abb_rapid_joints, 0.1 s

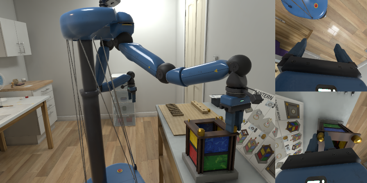R joints 71 58 47 0 -106 -161, 290 -826 208, 0 0 -100, -100 0 0, 24. L joints 9 -25 134 0 -109 -9, 271 244 41, 0 0 -100, 0 100 0, 94. Torso joints 726. Base. Camera -248 -1283 512, 34 91 -24, 93 -36 -5
T_ROB_R: MoveAbsJ [71.0,58.4,47.3,-0.1,-105.6,-161.1], vmax, fine, tool0;
T_ROB_R: g_MoveTo 24.2;
T_ROB_L: MoveAbsJ [8.6,-25.0,134.0,0.1,-109.0,-8.8], vmax, fine, tool0;
T_ROB_L: g_MoveTo 94.0;
Set_torso [726.0];
Set_base [0.0,0.0,0.0];

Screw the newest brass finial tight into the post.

T_ROB_R: MoveAbsJ [71.0,58.6,47.0,-0.2,-105.6,-135.4], vmax, fine, tool0;
T_ROB_R: g_MoveTo 0.0;
Set_base [0.1,0.0,0.0];
